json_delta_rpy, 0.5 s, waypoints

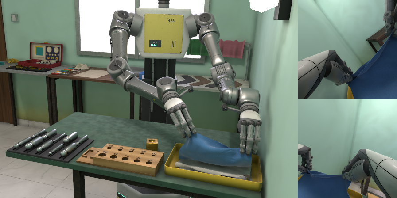R 869 55 926, 49 40 -77, 87 -21 45, 0, tips 17 43 136, 25 54 136, 6 54 137, -11 52 131. L 924 227 887, 49 -12 -87, -84 20 -50, 0, tips 17 -41 135, 26 -53 135, 7 -53 136, -11 -51 132. Base. Camera 1780 -116 1303, -96 3 -28, 2 100 2

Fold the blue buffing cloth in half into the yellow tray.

{"right": {"position": {"x": -24.9, "y": 7.9, "z": 26.8}, "rotation": {"roll": 0.5, "pitch": 0.1, "yaw": 0.0}, "thumb": {"thumb_x": 1.9, "thumb_y": 19.2, "thumb_z": -7.0}, "index": {"index_x": -2.9, "index_y": -9.8, "index_z": -3.8}, "middle": {"middle_x": -0.5, "middle_y": -7.4, "middle_z": -3.7}, "ring": {"ring_x": 0.0, "ring_y": -0.2, "ring_z": -0.1}}, "left": {"position": {"x": -26.3, "y": 8.1, "z": 27.3}, "grip": 0.01, "thumb": {"thumb_x": 2.0, "thumb_y": -19.2, "thumb_z": -6.9}, "index": {"index_x": -3.5, "index_y": 9.0, "index_z": -3.2}, "middle": {"middle_x": -0.9, "middle_y": 6.6, "middle_z": -3.3}, "ring": {"ring_x": 0.0, "ring_y": -0.7, "ring_z": 0.0}}, "base": {"forward": 0.0, "left": 0.1, "turn_left": 0.0}}
